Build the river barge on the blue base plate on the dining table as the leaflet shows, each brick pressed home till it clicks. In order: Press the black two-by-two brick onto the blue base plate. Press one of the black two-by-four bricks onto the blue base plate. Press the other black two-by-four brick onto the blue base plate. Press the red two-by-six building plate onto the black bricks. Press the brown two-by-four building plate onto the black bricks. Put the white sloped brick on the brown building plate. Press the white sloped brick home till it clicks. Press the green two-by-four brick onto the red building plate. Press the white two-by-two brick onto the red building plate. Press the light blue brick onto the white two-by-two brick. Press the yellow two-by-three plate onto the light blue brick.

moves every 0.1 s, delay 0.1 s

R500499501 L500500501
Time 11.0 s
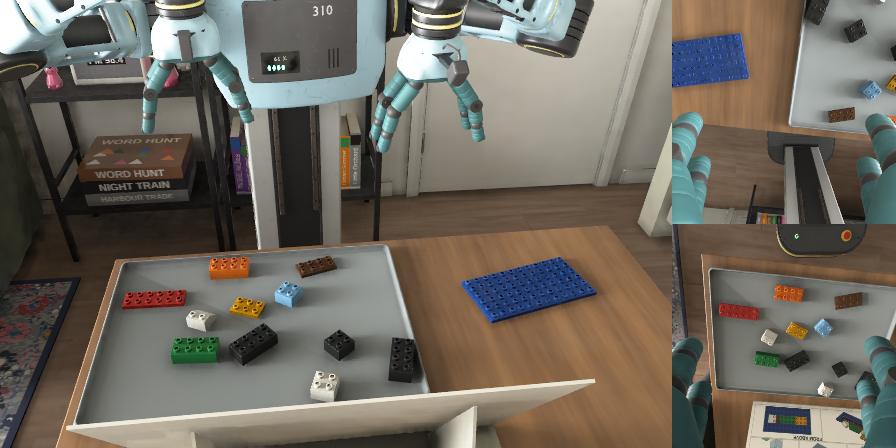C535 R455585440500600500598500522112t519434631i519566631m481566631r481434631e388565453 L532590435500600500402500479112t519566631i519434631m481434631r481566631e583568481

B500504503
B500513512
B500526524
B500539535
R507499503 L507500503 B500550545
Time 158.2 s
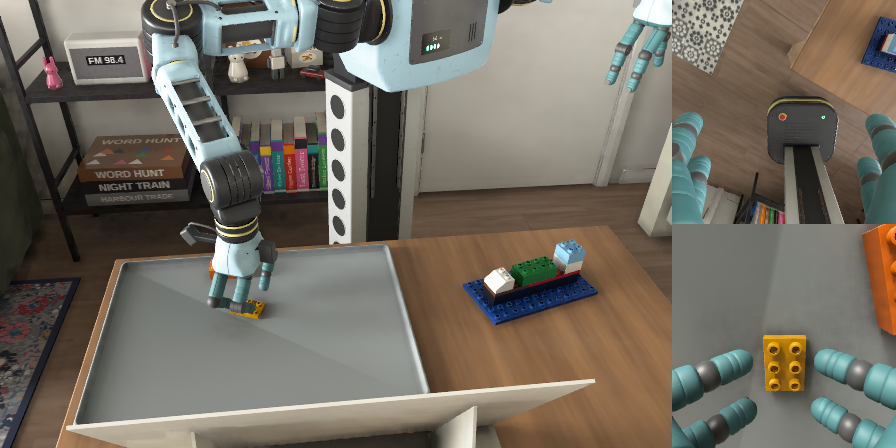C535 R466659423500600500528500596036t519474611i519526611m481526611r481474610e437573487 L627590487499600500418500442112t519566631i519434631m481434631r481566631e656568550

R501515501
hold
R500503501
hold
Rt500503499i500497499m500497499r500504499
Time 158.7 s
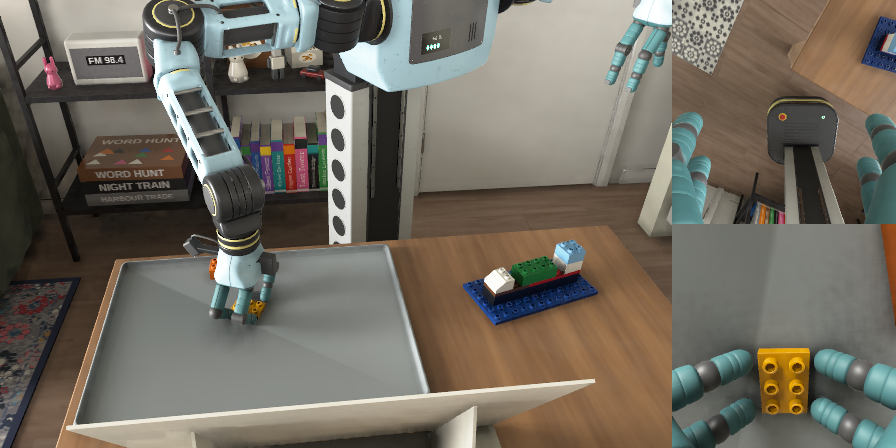C535 R467663423500600499529501596035t519474611i519526610m481526610r481474610e438574486 L627590487499600500418500442112t519566631i519434631m481434631r481566631e656568550

hold
Ri500497499
R500500501t500503499i500496499m500495499r500505499
Rt500506499i500495499m500495499r500506499
Ri500495500m500495500r500503500
Rt500502499i500497498m500497498r500503498
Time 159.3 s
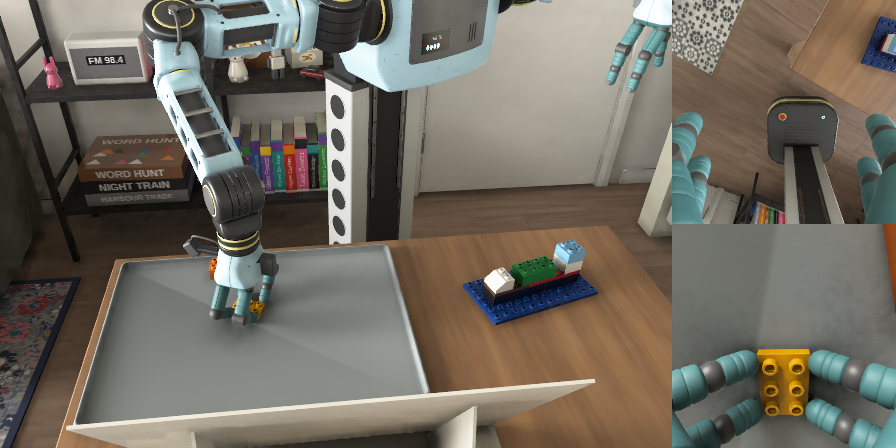C535 R466663423500600499529501596026t519479609i519521609m481521609r481479610e438574486 L627590487499600500418500442112t519566631i519434631m481434631r481566631e656568550

Rt500501498i500496497m500495497r500505497
hold
R500499501i500497498m500497498r500504498
R500498501i500498500
R500498501r500502499
R500498501t500502500i500498500m500497500r500503499
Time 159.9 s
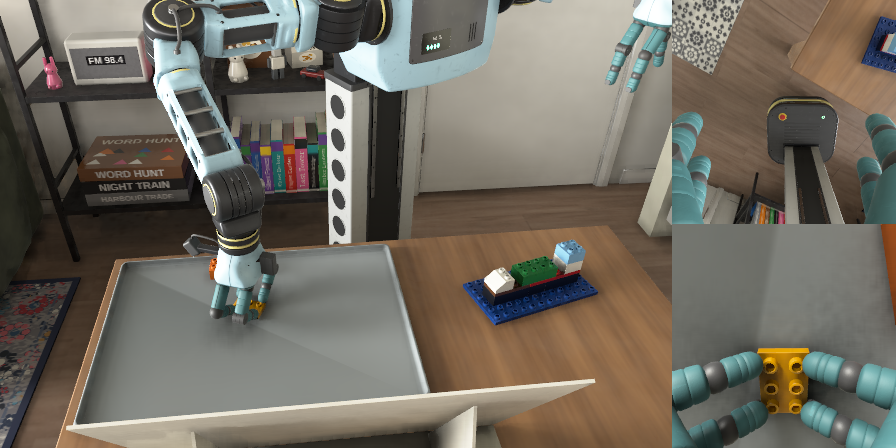C535 R466662423500600499529501596021t519480608i519518607m481518607r481482608e438574486 L627590487499600500418500442112t519566631i519434631m481434631r481566631e656568550

R500497501i500497499m500496499r500504498
R500495501t500503499i500496498r500505498
R501493501i500496499
R501492501m500496498
Rt500503499i500495498m500495497r500506497
Rm500494497
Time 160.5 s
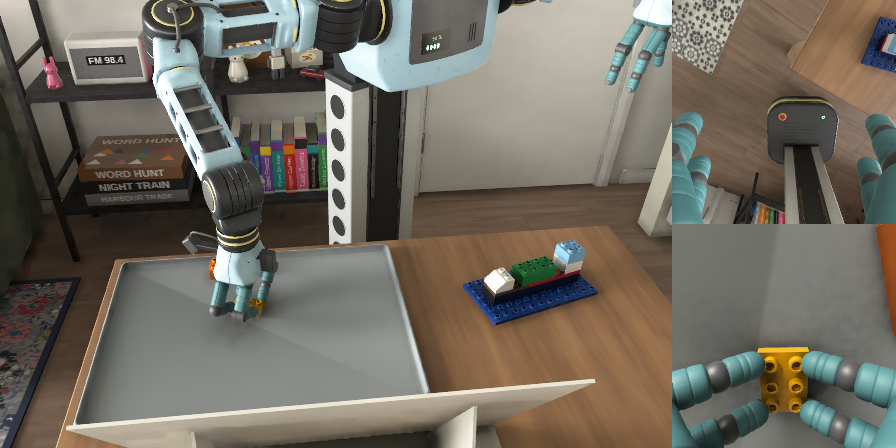C535 R467661423500600499529501596020t519482608i519518608m481518608r481482608e437573487 L627590487499600500418500442112t519566631i519434631m481434631r481566631e656568550

Rt500504498i500494496m500493496r500507496
Ri500493496r500508496
Ri500492495m500492495
Rt500505497m500491495r500509495
Ri500491494m500491494r500510494
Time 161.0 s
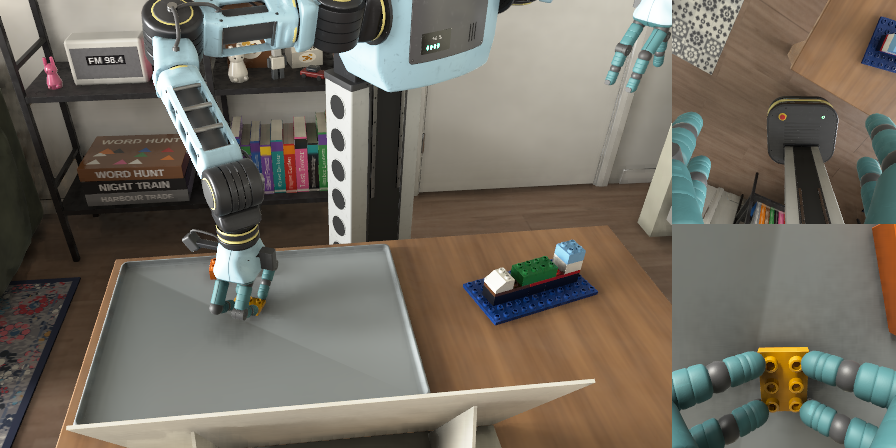C535 R467660423500600499529501596020t519482608i519518608m481518608r481482608e437573487 L627590487499600500418500442112t519566631i519434631m481434631r481566631e656568550

R500499502t500506497m500490494
R501499502
Rt500507496i500489493m500489493r500512493
hold
Rt500507495i500488492m500488492r500513491
hold
Rt500508494i500487491m500487490r500514490
hold
R500498501t500509494i500486490m500486490r500515489
R500492501t500508495i500487491r500514490
R501484501m500487491r500513491
R506472502500498500500i500488492
R515465503500496500500m500488492
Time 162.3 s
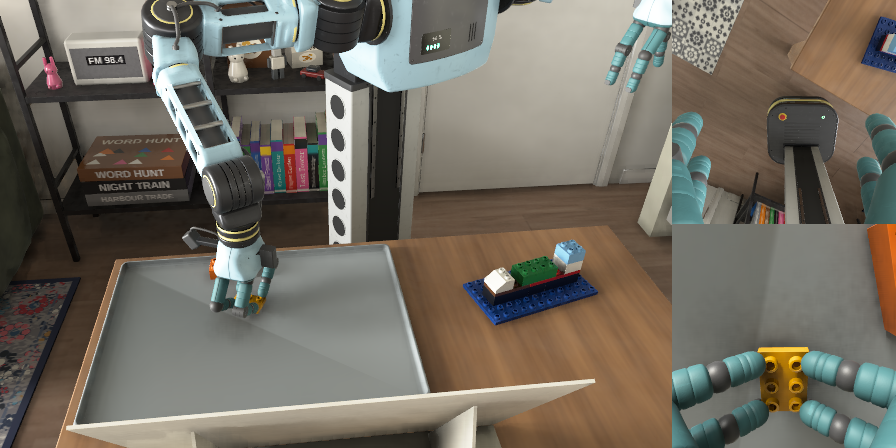C535 R467658423500600499529501596020t519482608i519518608m481518608r481482608e437573488 L627590487499600500418500442112t519566631i519434631m481434631r481566631e656568550

R533466506500494500500t500507496r500512492
R551474508500492500500i500489493
R565482509501490500500
R571488510501489499500
R574490511501489499500
